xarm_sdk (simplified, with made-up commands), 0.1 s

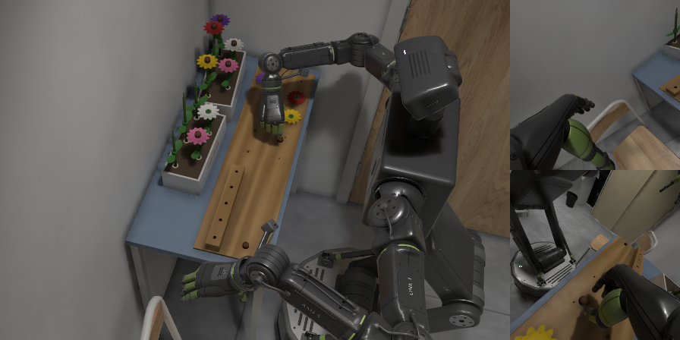R 385 -259 814, -11 -3 -99, -26 97 0, 17, tips 15 24 125, 15 69 125, 6 44 74, -10 40 66, -21 39 60. L 381 447 1071, 0 0 -100, -100 0 0, 96, tips 15 12 123, 21 -106 124, 4 -106 125, -13 -107 122, -28 -104 102. Base. Camera 221 992 2254, 11 -60 -80, -97 -25 5
right.set_servo_cartesian([385.2, -258.8, 813.7, -180.0, -6.8, -165.0])
right.set_gripper_position(153)
right.move_thumb(14.9, 23.9, 124.7)
right.move_index(15.3, 68.6, 125.4)
right.move_middle(6.1, 43.7, 74.0)
right.move_ring(-9.8, 40.2, 66.0)
right.move_little(-21.5, 38.8, 59.6)
left.set_servo_cartesian([381.4, 447.3, 1071.2, 179.9, -0.1, -90.0])
left.set_gripper_position(850)
left.move_thumb(15.0, 12.0, 123.1)
left.move_index(21.1, -105.6, 124.2)
left.move_middle(4.0, -106.2, 125.3)
left.move_ring(-12.5, -106.9, 121.5)
left.move_little(-28.1, -104.4, 102.2)
base.move(0.0, 0.0, 0.0)

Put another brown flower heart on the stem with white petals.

right.set_servo_cartesian([384.0, -258.6, 809.8, -179.9, -6.6, -164.8])
right.set_gripper_position(149)
right.move_thumb(15.5, 24.3, 124.0)
right.move_index(15.1, 69.0, 125.4)
right.move_middle(6.2, 43.6, 74.0)
right.move_ring(-9.9, 40.2, 66.1)
right.move_little(-21.3, 38.9, 59.6)
left.set_servo_cartesian([381.5, 447.4, 1071.1, 179.8, -0.2, -90.0])
base.move(-0.1, 0.0, 0.0)
